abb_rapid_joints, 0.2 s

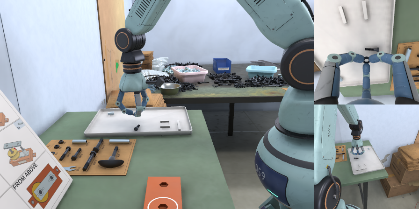R joints 36 26 106 9 40 -84, 362 -286 48, -1 0 -100, 76 65 -1, 14, tips 0 -15 132, 13 7 132, -14 7 132. Torso joints 206. Base. Camera 416 561 351, -14 -94 -30, -99 16 -3
MoveAbsJ [36.4,25.5,106.2,8.8,40.4,-83.5], vmax, fine, tool0;
g_MoveTo 14.0;
Set_thumb [0.0,-15.0,131.9];
Set_index [12.7,7.4,132.0];
Set_middle [-13.6,7.0,132.0];
Set_torso [206.2];
Set_base [0.0,0.0,0.0];

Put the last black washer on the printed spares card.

MoveAbsJ [30.2,27.7,101.1,7.7,42.5,-76.3], vmax, fine, tool0;
g_MoveTo 0.0;
Set_thumb [0.0,-12.4,130.3];
Set_index [8.8,4.6,129.4];
Set_middle [-9.4,5.2,129.3];
